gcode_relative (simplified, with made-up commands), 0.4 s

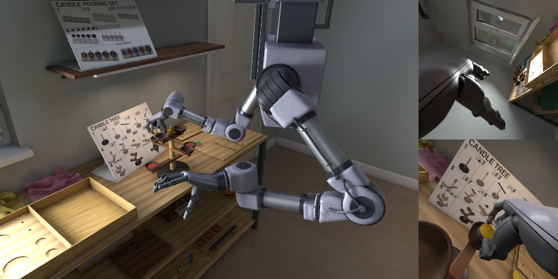R 581 -302 190, 2 -1 -100, 95 -31 2, 19, tips 15 22 108, 23 69 110, 5 45 64, -12 42 58, -27 39 53. L 314 365 309, 59 53 -61, -77 13 -62, 96, tips 15 12 123, 26 -105 124, 5 -106 125, -16 -106 122, -40 -102 103. Base. Camera 106 1037 851, 14 -89 -44, -99 -16 1

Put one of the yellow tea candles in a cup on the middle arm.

T1 G91 G1 X-0.4 Y0.4 Z-18.0 A0.0 B0.0 C0.0 S3.8
